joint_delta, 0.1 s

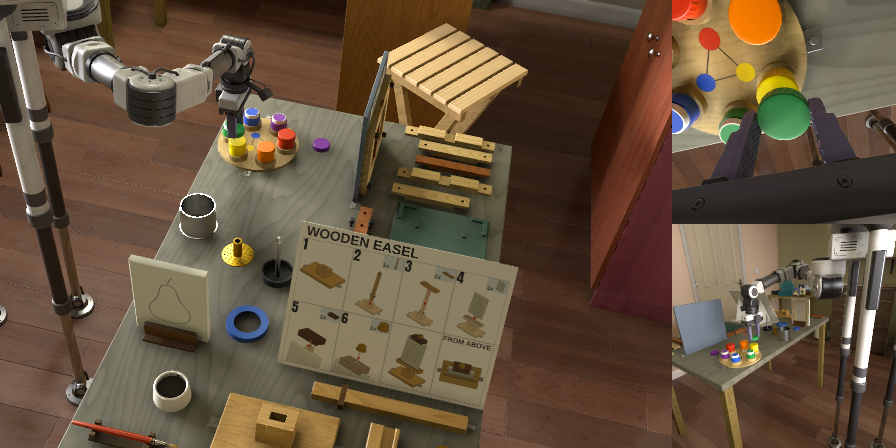R joints 69 102 -99 132 92 -75 87, 595 -29 105, 1 -1 -100, -42 -91 1, 43. Torso joints 628. Base. Camera 397 -1685 1452, 20 68 -71, 98 -20 8

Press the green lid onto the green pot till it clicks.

R422496503504499498583491 B500500500
